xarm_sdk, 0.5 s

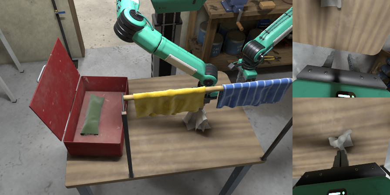R 595 25 143, 0 0 -100, 0 100 0, 2. L 502 253 164, 1 1 -100, -100 0 -1, 45. Base. Camera 1288 -324 1091, -63 9 -77, 14 99 0
right.set_servo_cartesian([594.9, 25.0, 143.0, 179.9, -0.1, 180.0])
right.set_gripper_position(14)
left.set_servo_cartesian([501.8, 252.9, 164.4, -179.6, 0.4, -90.0])
left.set_gripper_position(345)
base.move(0.0, 0.0, 0.0)

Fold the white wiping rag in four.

right.set_servo_cartesian([563.7, 29.9, 122.0, 179.9, -0.2, 180.0])
right.set_gripper_position(16)
left.set_servo_cartesian([501.9, 252.9, 164.5, -179.6, 0.4, -90.0])
